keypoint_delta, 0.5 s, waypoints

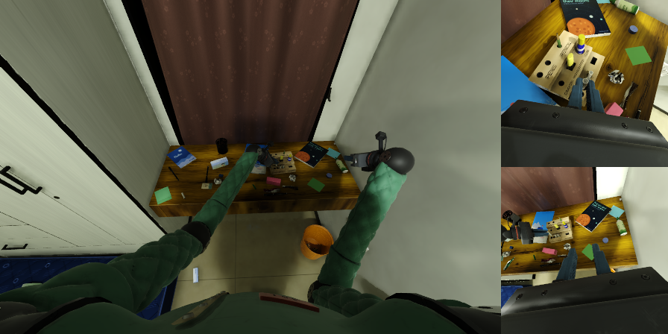R 427 554 530, -11 68 73, 99 0 15, 29. L 154 810 742, 66 68 31, 39 4 -92, 9. Base. Camera 912, 0 76 65, 100 0 0

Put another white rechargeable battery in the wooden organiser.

R499500500500499500500499500 L507515502501496506507498489
